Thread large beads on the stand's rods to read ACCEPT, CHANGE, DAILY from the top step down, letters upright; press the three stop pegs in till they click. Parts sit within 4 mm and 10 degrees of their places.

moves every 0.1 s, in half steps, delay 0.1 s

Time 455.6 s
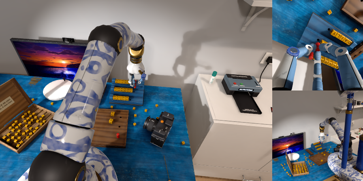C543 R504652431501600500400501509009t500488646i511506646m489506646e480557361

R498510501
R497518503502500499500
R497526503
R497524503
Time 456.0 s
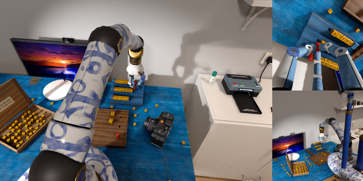C543 R504655432501600501400501509009t500488646i511506646m489506646e480558361

R498518501
R500514500
R500512500
R500508500
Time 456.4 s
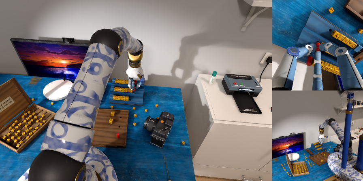C543 R504659432501600501400501509009t500488646i511506646m489506646e480560362

R500506500
hold
hold
hold
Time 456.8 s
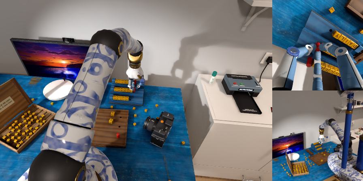C543 R504660432501600501400501509009t500488646i511506646m489506646e480561363

R502504499t500515491i481490488m519489487
R502506499t500518489i478488485m523488484
R500512500
R500518500i478487484m523487484
R500520500
